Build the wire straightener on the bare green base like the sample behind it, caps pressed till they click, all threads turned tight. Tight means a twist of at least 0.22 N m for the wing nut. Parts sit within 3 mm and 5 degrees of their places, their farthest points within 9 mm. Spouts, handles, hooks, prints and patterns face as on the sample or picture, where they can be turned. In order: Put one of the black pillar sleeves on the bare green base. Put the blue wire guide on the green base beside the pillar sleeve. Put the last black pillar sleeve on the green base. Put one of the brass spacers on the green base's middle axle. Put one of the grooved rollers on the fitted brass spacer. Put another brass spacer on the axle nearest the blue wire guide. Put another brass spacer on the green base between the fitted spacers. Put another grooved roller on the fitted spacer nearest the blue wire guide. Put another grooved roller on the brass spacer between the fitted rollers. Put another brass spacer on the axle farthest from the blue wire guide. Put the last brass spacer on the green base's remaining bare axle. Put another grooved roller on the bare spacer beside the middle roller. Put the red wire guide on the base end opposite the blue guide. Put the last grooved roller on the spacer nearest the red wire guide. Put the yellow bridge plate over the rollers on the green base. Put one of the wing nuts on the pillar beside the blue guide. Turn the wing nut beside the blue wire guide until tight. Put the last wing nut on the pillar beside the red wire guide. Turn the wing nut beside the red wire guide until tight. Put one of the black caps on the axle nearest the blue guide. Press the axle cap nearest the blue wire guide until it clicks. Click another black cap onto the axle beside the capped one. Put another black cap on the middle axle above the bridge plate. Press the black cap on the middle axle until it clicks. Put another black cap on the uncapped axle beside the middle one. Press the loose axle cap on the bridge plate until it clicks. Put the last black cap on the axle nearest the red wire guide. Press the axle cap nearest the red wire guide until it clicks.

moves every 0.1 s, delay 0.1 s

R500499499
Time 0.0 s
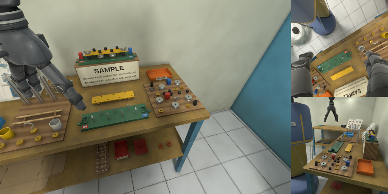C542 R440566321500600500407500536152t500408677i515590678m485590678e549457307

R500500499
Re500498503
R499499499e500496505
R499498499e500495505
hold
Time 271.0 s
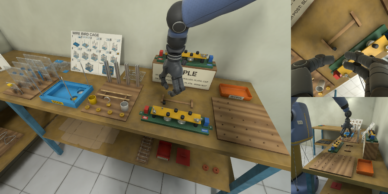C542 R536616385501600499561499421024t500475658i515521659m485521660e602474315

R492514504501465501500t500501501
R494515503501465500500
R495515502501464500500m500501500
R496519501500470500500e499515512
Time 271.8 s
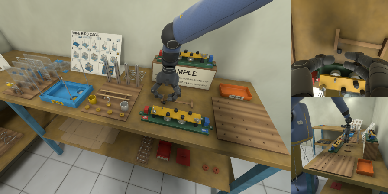C542 R533632388501600500599499484024t500476659i515523660m485522660e595481322

R498506498
R499502499
hold
R499499500
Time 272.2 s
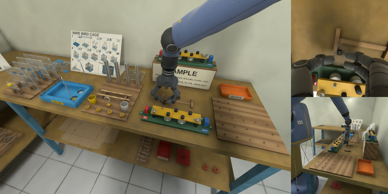C542 R533634388501600500599499484024t500476659i515523660m485522660e595482323

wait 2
R499500499500499500500
R499503499500498500500e507509504
R499504499500497500500e511514506
R500504500500497500500e511514506
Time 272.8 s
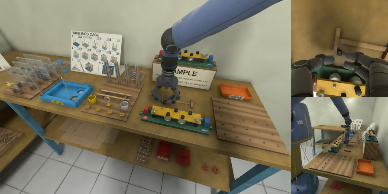C542 R533636388500600500599500486024t500476659i515523660m485522660e598484324

R499504500e507511505
R498504499e503508504
R498504499e501506503
R499504500e500505503
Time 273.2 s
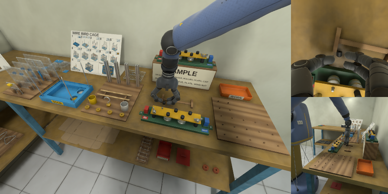C542 R533638387500600500599500488024t500476659i515523660m485522660e599487326

R499504500e500505503
R499504500e501505503
R499505499e501506504
R499505499e501506504
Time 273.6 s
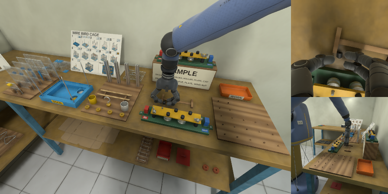C542 R533640388500600500599500488024t500476659i515523660m485522660e599489327

Re500503502
hold
hold
hold
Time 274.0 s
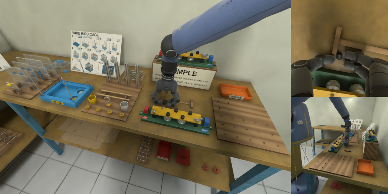C542 R533641388500600500599500488024t500476659i515523660m485522660e599489327

Rt500502500i500498500m500498500
Rt500505500i500495500m500495500
Ri500495500m500495500
Rt500504500i500495500m500495500
Rt500503500i500495500m500495500
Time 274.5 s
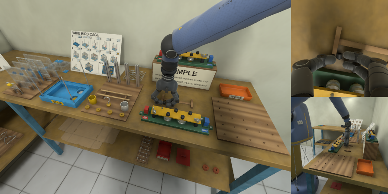C542 R533641388500600500599500488014t500481659i515518660m485517660e599489327

Rt500503500i500495500m500495500
Rt500503500i500495500m500495500
Rt500498500i500500499m500495500
Rm500495500
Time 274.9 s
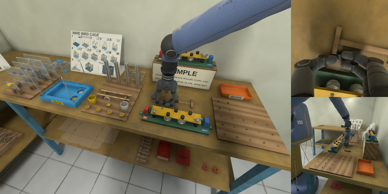C542 R533641388500600500599500488008t500483659i515515661m485512660e599489327

Rt500500499i500498499m500498500
Rt500503499i500496499m500500499
Rt500505498m500500498
hold
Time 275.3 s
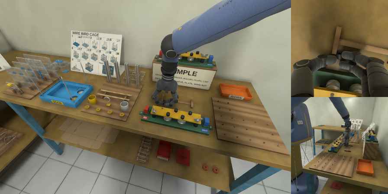C542 R533641388500600500599500488007t500483658i515515661m485510659e599489327

R498494499i500495498m500499499
R499487500m500499500
R499482500t500504498i500494497
R499481499t500505498m500498500
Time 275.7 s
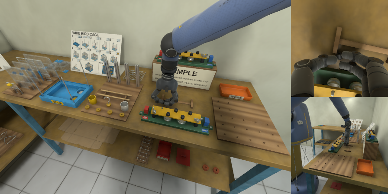C542 R533638388500600500599500488006t500483658i515515661m485509659e599487325

R499481499
R499480500
R498481500500500500500
R498483500
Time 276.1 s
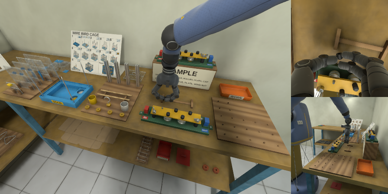C542 R533629388500600500599500488005t500483659i515515661m485507658e600482322

R499488499
hold
hold
hold
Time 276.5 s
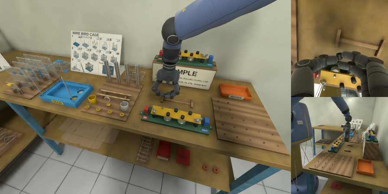C542 R533626388500600500599500488005t500483659i515515661m485507658e600481321

R497499502500502500500
R496498505500505500500
R495498507500509500500
R494498508500513500500
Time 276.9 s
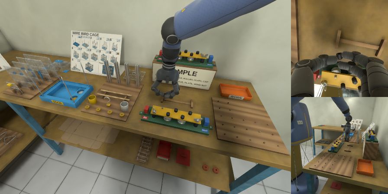C542 R532626389500600500598500483005t500483659i515515661m485507658e600482322

R493499509500518500500e496508507
R493498510500521500500e496510508
R493498511499524500500
R493498512497526501500
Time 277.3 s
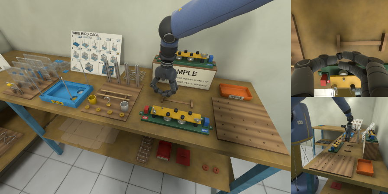C542 R530626393499600500590500457005t500483659i515515661m485507658e599486325

R492498514495529503500
R492498515494531506500
R493498515492532509500
R493498515491532511500
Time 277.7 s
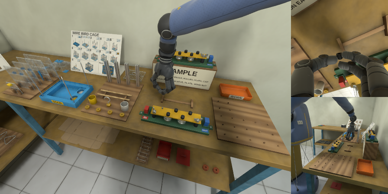C542 R527625400489599492558500419005t500484659i515515661m485507658e605497329

R493498515492531514500
R493498514493531516500
R493497514493530519500e552551495
R493497515495528520500
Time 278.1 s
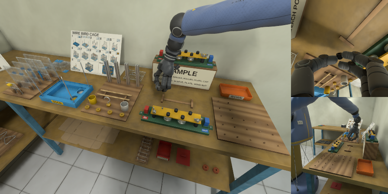C542 R523625406463593491516497401005t500484659i515515661m485507658e623515329

R493498515496525521500
R492500514498522521500
R491502513499518521500i500493497
R492503512500514520500
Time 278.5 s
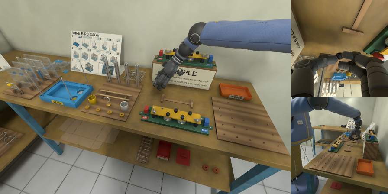C542 R520625412440580502487493401005t500484659i515515661m485507658e642539323

R493506511500509519500
R494509510501505518500
R495512508501503515500
R497513505501502513500
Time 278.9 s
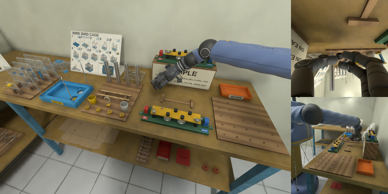C542 R517629418421561510477487403005t500484659i515515661m485507658e650559319

R497512502501501510500
R497512501501500507500
R498510500e500515499
R498510499e499507501
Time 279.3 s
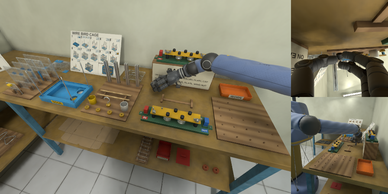C542 R517633419415552511478485403005t500484659i515515661m485507658e652569317

R499507500500500501500e499505500
R499506500
R499503500
hold
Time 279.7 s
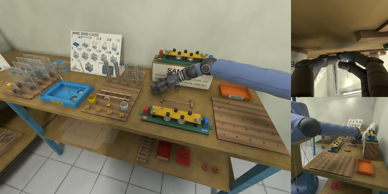C542 R517637419415551511479485403005t500484659i515515661m485507658e652571317

hold
hold
R499499499
R499501499
R499503499
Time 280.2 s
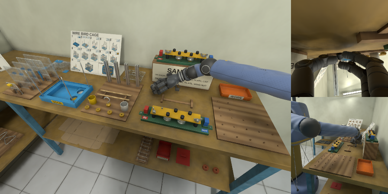C542 R517638419415551511479485403005t500484659i515515661m485507658e652571317

R499504500
R499504500
R498504499
R498503499
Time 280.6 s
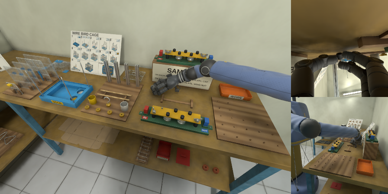C542 R517640419415551511479485403005t500484659i515515661m485507658e651572317

R499503499
R499503499t500505498i500492496m500499500
R499499499
hold
